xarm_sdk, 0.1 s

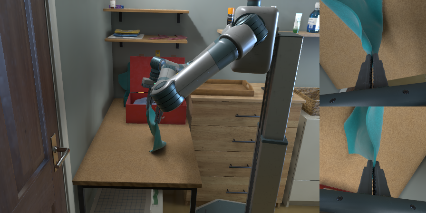R 564 -20 991, 18 10 -98, 84 50 20, 3. L 469 154 990, 17 9 -98, -98 -1 -17, 4. Base. Camera 167 1453 1548, 21 -92 -34, -97 -23 2
right.set_servo_cartesian([564.4, -20.3, 991.3, 168.4, 0.5, 120.7])
right.set_gripper_position(23)
left.set_servo_cartesian([468.7, 154.2, 990.2, -170.0, 4.8, -88.8])
left.set_gripper_position(28)
base.move(0.0, 0.0, 0.0)

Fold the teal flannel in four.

right.set_servo_cartesian([579.8, -11.4, 1012.7, 166.1, 0.5, 112.2])
right.set_gripper_position(22)
left.set_servo_cartesian([507.0, 176.2, 1011.7, -167.2, 2.6, -84.2])
left.set_gripper_position(0)
